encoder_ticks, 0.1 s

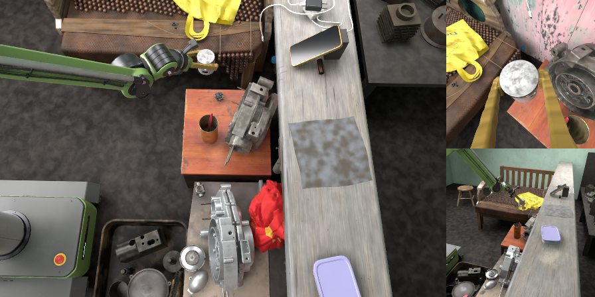R joints -36 54 141 10 45 166, 813 594 611, 49 51 -71, 72 -70 0, 66. Torso joints 38. Camera 874 -123 1648, 0 34 -94, 100 1 1
1642,2662,3649,2158,2564,3931,66,38

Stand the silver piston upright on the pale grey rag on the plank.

1653,2614,3606,2145,2556,3945,57,38
